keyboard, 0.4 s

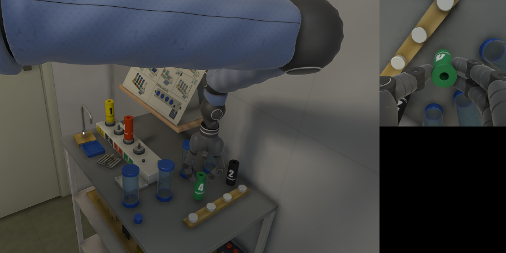R 101 702 864, -2 100 1, -98 -3 20, 25, tips 0 -24 176, 15 21 178, -15 24 178. Base. Camera 814, 4 51 86, 100 -8 0

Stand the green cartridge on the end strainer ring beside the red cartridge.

> a29 r54 w36 q1 x15
